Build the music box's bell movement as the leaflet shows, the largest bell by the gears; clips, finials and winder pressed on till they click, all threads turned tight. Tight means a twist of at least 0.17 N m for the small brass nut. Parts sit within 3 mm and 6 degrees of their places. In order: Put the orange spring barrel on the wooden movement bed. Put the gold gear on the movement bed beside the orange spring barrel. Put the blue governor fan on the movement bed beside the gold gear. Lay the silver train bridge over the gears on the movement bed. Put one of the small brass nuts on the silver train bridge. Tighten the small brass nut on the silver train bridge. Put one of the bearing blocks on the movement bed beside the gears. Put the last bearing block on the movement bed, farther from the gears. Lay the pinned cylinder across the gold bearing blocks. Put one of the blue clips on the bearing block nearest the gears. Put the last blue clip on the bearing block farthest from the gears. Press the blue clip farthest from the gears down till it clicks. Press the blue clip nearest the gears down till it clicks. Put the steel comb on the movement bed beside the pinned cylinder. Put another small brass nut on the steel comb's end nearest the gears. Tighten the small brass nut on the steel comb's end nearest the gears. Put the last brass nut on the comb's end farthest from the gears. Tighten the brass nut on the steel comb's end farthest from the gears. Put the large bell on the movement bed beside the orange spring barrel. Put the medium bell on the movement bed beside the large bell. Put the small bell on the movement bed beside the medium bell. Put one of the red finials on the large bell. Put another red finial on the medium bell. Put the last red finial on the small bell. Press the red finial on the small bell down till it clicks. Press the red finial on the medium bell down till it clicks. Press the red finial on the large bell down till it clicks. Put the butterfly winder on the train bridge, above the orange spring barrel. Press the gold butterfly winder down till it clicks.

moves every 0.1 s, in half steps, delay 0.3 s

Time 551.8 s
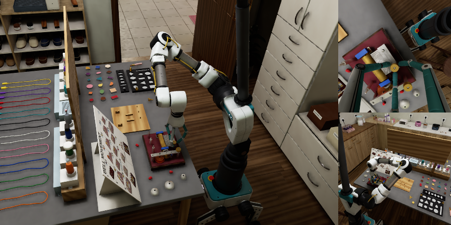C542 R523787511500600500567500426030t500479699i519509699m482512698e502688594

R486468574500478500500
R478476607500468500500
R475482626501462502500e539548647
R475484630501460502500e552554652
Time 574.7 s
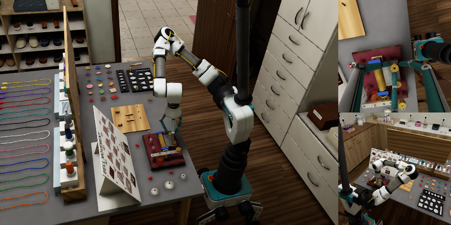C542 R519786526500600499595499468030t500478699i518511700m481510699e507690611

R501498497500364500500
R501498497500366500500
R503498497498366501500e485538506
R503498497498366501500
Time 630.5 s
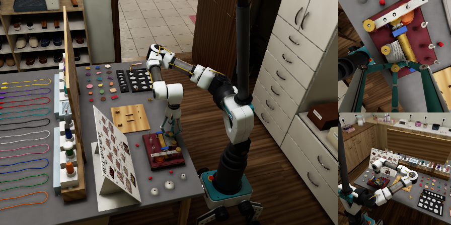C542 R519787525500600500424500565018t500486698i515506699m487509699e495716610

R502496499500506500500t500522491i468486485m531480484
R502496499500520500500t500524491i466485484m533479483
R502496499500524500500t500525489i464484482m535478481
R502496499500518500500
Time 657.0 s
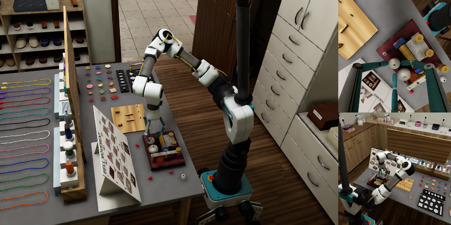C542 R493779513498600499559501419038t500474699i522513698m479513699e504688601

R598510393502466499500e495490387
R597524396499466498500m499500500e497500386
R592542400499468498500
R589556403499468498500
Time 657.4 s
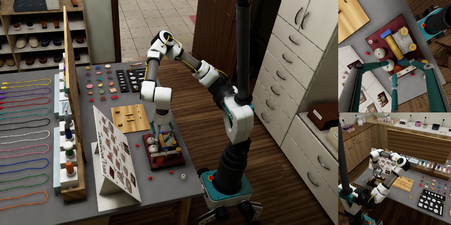C542 R506775499498600500571501429041t500473699i523513699m477514700e504684586

R584564407499470498500
R579564414499472498500
R564554431499478498500
R548540449499484498500
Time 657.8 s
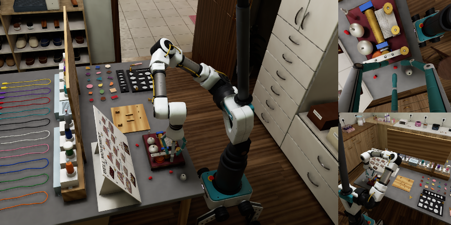C542 R520780484499600500582501443041t500473699i523513699m476514700e504684565

R529524470
hold
R505502496498498501500
hold
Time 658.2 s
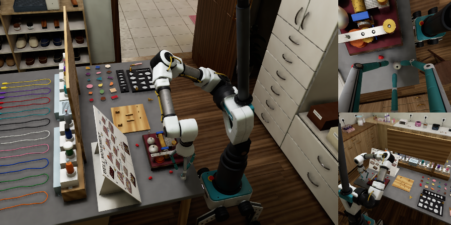C542 R532791470500600501590501456041t500473699i523513699m476514700e505689548

hold
R503514501
R503532501
R504540500
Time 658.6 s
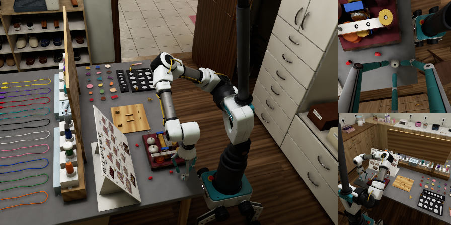C542 R535793467500600500591500459041t500473699i523513699m476514700e505690546

R504536500
R503524501
hold
hold
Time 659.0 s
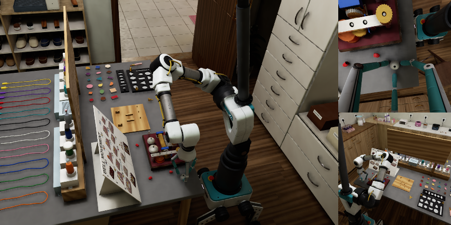C542 R535797467500600500591500459041t500473699i523513699m476514700e504692545

hold
Rt500503500i498499500m502499500
Rt500505500i496498500m504498500
hold
Rt500505500i496498500m504498500
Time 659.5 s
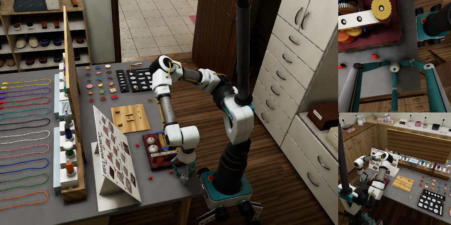C542 R535800468500600499591500459041t500473699i523513699m476513699e504693544

Rt500505500i497498500m504498500
Rt500505500i497498500m504498500
Rt500501500i500500501m501500500
Rt500504498i494497498m506496498
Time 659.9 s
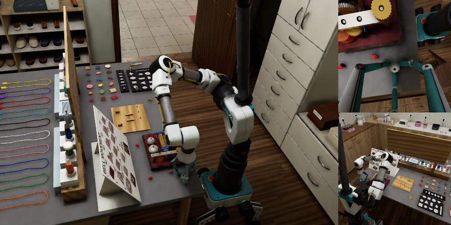C542 R535800468500600499591500459032t500478699i520511699m480512699e504693544

Rt500507498i491495497m509494497
hold
hold
Rm509495497
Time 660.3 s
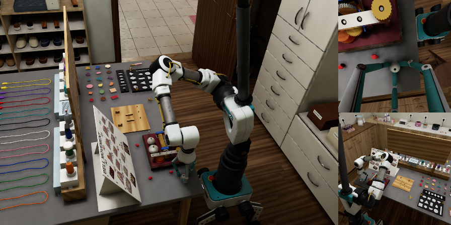C542 R535800468500600500591500459028t500481699i518511699m481511699e504693544

hold
hold
R502494499
R502490499
R504484498
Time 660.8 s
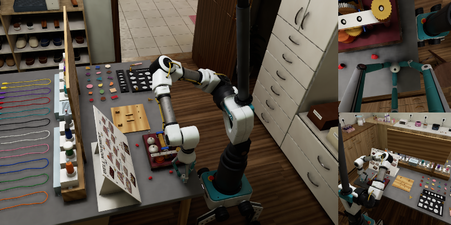C542 R535800468500600499591500459027t500482699i518511699m482511699e504693544

R502478499
R499460503500498500500
R491442510500494500500
R474430535500482500500
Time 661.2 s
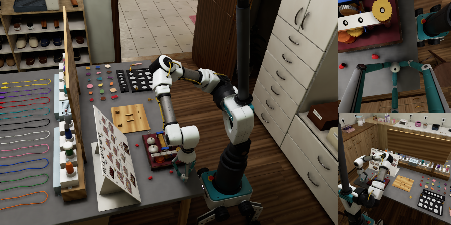C542 R535799468500600500591500459027t500482699i518510699m482511699e504693544

R456430560500470500500
R439432581502460499500
R431436588502454499500
R429440593503452501500
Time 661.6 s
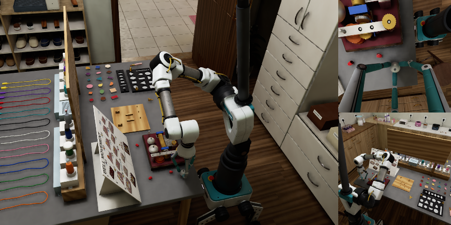C542 R533791470500600499593500463027t500482699i518510699m482511699e504690550

R428446596501452502500
R428456596501450502500t500506498i491496497
R424464598503448501500e494524618
R423478600503446501500e498532612
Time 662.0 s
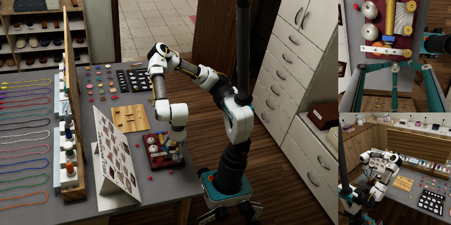C542 R522780484500600499599500488027t500482699i518510699m482511699e500690570

R421486601503446501500e502536612
R422496603503448501500e503546605
R423506600503448501500e507548599
R430520591502452499500e509548592
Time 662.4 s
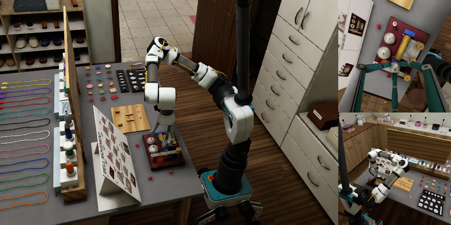C542 R510774499500600499599500514027t500482699i518511699m482511699e499694590

R442534577502458499500
R463542551501474502500
R484542524501486502500
R498530505
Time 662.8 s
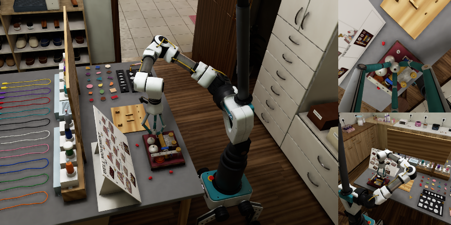C542 R494774519500600499588500548027t500482699i518511699m482511699e500701608

hold
hold
hold
hold
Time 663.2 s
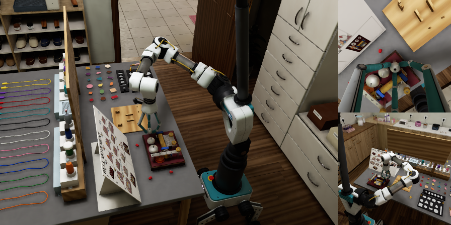C542 R489781526500600500581500558027t500482699i518511699m482511699e500707614

R501500497
R498502496
R498506496499500498500
R499508498
R502508499
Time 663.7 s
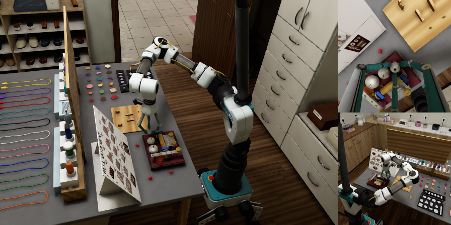C542 R489782526500600500581500558027t500482699i518511699m482511699e500707614

R502508499
R504508498
R504510498
R504510498
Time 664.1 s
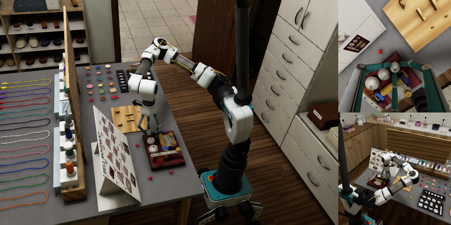C542 R489784526501600499581499558027t500482699i518511699m482511699e499708614

R502510499
R502508499
hold
hold
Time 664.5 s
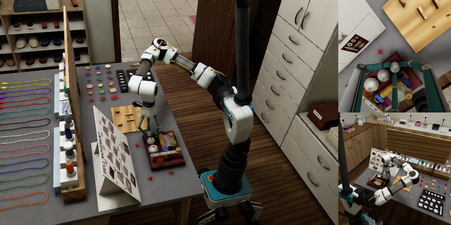C542 R489786526501600499581499558027t500482699i518511699m482511699e499709614

hold
Rt500503499i495498499m504497499
Rt500501500i500500501m500500501
Rt500499500i501500500m499501500
Rt500498500i501501500m499501500
Rt500498500i502501499m498501499
Rt500497500i502502500m498501500
Rt500496500i503501500m497501500
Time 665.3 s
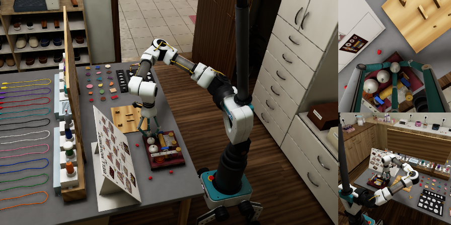C542 R489787526501600499581499558031t500480699i519511699m480512700e499710614

Rt500496500i502501500m499501500
Rt500497500i501500500m499500500
hold
R501490497
R501478497
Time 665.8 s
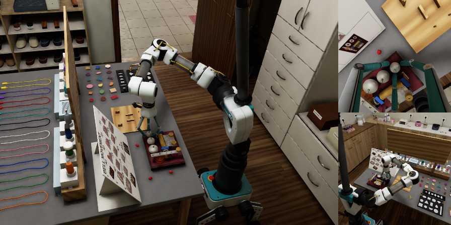C542 R489787526501600499581499558038t500475699i522513699m478513699e499710614

R504468498i501500500
R504464498
R504470498
hold
hold
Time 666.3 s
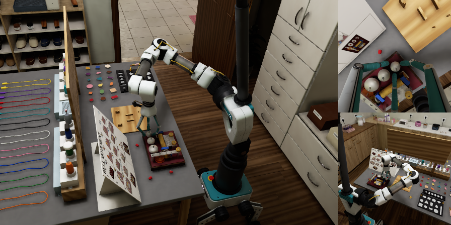C542 R489785525501600499581500558039t500474699i522513699m478513699e499709614

R502496499
hold
hold
hold
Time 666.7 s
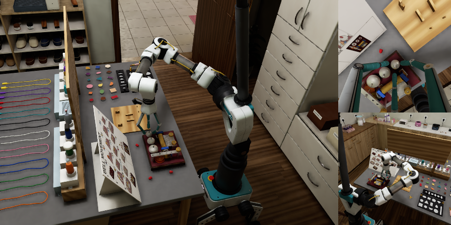C542 R489781526501600499581499558039t500474699i523513699m478513699e500707614

R501482497500494500500t500502500i498499500m502499500
R498470496500484500500t500504500i496498500m504498500e504488500
R493470490499462503500
R487484486499440503500t500499500i500501500m501500500
R481496482501424502500t500504499i495497499m505497499
R481504480501418502500t500502500i499499500m501500500
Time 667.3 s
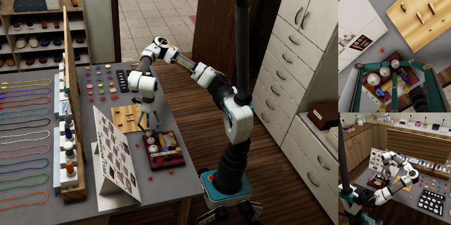C542 R488778525501600499578500563033t500477699i520512699m480511699e500706614

R481504480501416502500i497498499m503498499
R481506480501416502500t500505499i493496498m507496498e488514481
R481506480501416502500t500499501i501501501m498501501
R481508480501416502500
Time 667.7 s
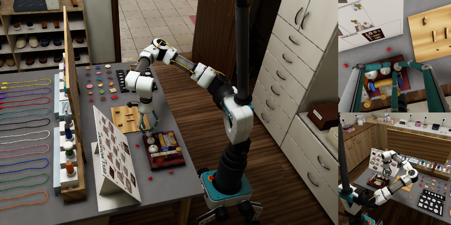C542 R485778522500600499544500590027t500480699i517510699m484510699e498707611

R481508482501416502500t500497501
R480512483501416502500
R481514482501416502500
R481520482503416501500e488522481
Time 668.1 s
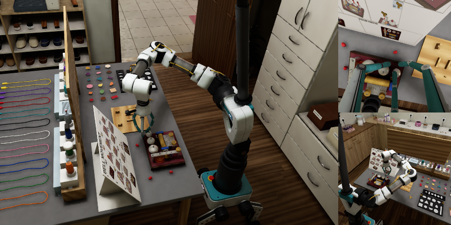C542 R481779519500600500495500600028t500479700i517510699m483510700e496710607

R481534482503422501500e489522485
R485548485502434499500
R491554489500456500500
R498550494
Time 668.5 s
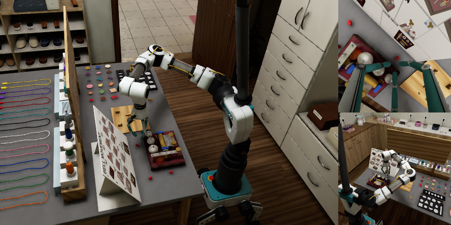C542 R477782516499600501447499585029t500479699i518511700m482511700e494713604

R501532497
hold
hold
hold
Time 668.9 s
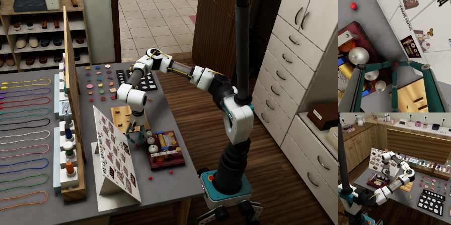C542 R475791515499600501428499569029t500479699i518511700m482511700e492718601

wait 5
Rt500506498i501500500m499500500
hold
Rt500506498
Rt500506498
Rt500506498
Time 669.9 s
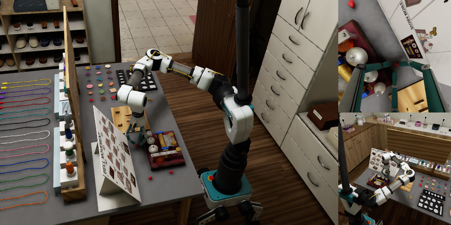C542 R475793515499600501428499569028t500481699i518511700m482511700e492719602

Rt500506498
Rt500506498
Rt500506498
Rt500506498
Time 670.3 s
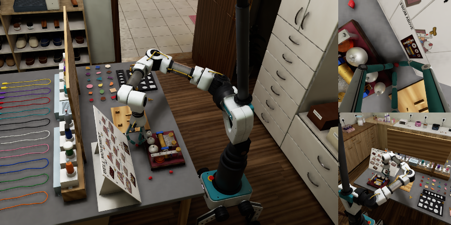C542 R475792515499600501428499569023t500489696i519511700m481511700e492719602

Rt500506498
Rt500506498
Rt500506498
Rt500506498
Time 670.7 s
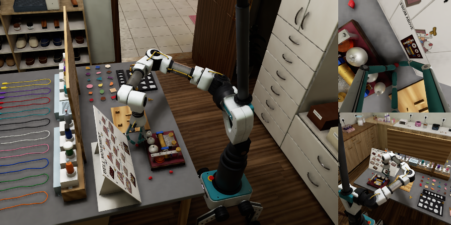C542 R475792515499600501428499569019t500496694i519511700m481511700e492719602

Rt500506497
Rt500506497
Rt500505497
Rt500505497
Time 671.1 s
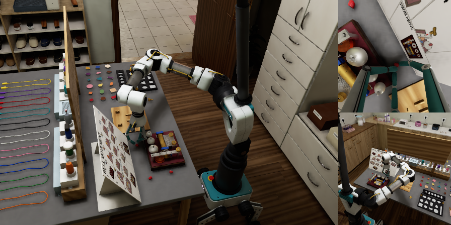C542 R475792515499600501428499569019t500505691i519511700m481511700e492719602

Rt500505497
Rt500505497
Rt500505497
Rt500505497
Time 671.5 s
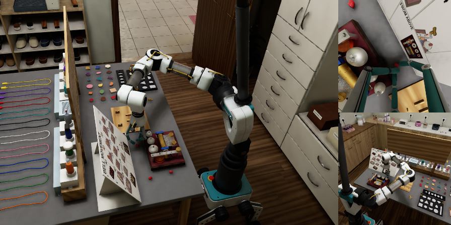C542 R475792515499600501428499569024t500512687i519511700m481511700e492719602

Rt500505497
Rt500505497
Rt500505497
Rt500505497
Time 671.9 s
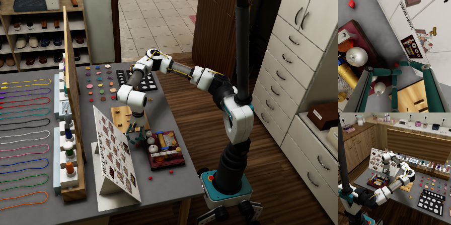C542 R475792515499600501428499569028t500517684i519511700m481511700e492719602

Rt500505497
Rt500505497
Rt500505496
R503500497t500510492
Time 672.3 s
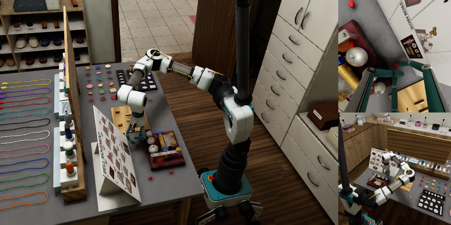C542 R475792515499600501428499569033t500525679i519511700m481511700e492719602

R503514497501506502500t500510492
R503530497501512502500t500509491
R503538497t500509491
R501536497500506500500t500509491
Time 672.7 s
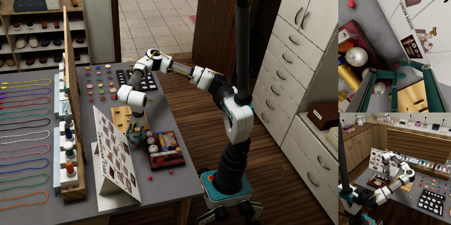C542 R475793515499600501428499569038t500532674i519511700m481511700e492719602

R502524499t500508493
Rt500507493
Rt500506495
hold
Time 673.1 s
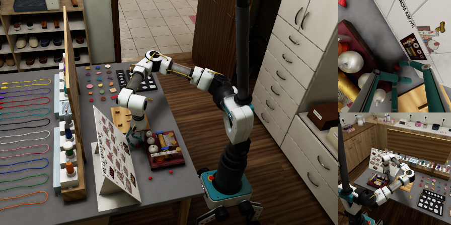C542 R475798514499600501431498573046t500545662i519511700m481511700e491721601

hold
Ri495497501m506497501
Ri491495498m509495498
Ri491495498m510495498
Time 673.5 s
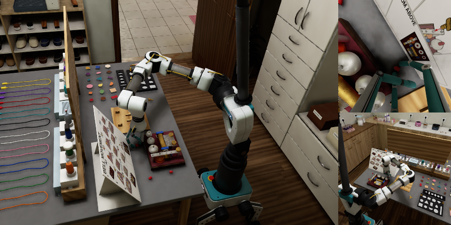C542 R475800514499600501432498573052t500553655i519511700m481511700e491722601

Ri490495498m510494497
Ri491496498m509495497
Rm509496497
Rm509498497
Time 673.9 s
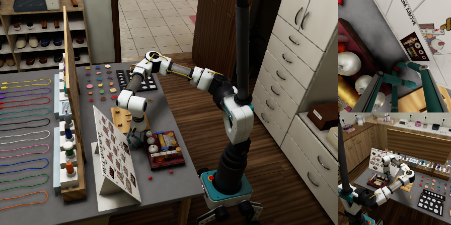C542 R475800514499600501432499573041t500554655i512506699m488506699e491722601

Rm509499498
Rm508500498
Ri491498497
hold
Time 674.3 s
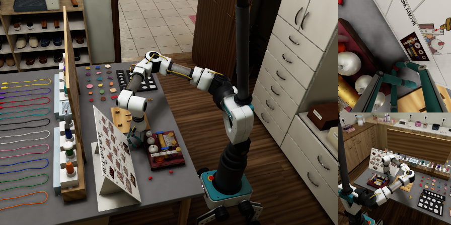C542 R475800515499600501432498573038t500554655i511504699m489504698e491722601

hold
R504478498
R504456500500502500500
R509432511500508500500
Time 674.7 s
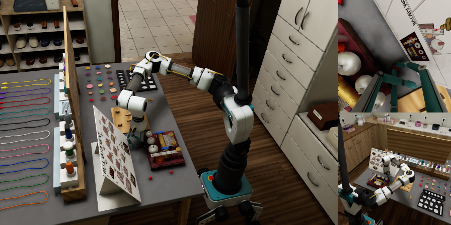C542 R475800515499600501432498573038t500554655i511504699m489504699e491722601

R518422532500518500500e518464532
R530430561500532500500
R544444588500546500500
R553466608502556499500
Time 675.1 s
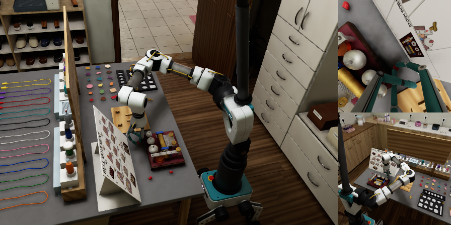C542 R476794515499600501433499574038t500554655i511504699m490504699e492720602

R556484615502562499500
R556502617502562499500
R558518615502562499500e565524611
R556536611501560497500e571528607
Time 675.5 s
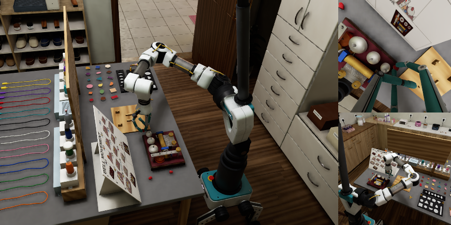C542 R482784528499600501452499588038t500554655i511504699m490504699e498715615

R554548605501558497500
R551554600501554497500
R547556591502550499500
R536550569502538499500
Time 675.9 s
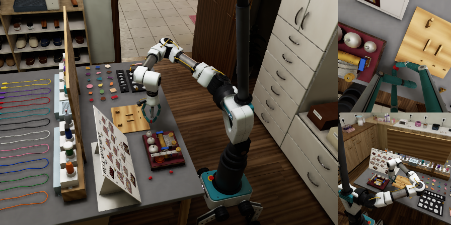C542 R492788551500600501492499600038t500554655i511504699m490504699e509718635

R523540544502526499500
R513524521
hold
hold
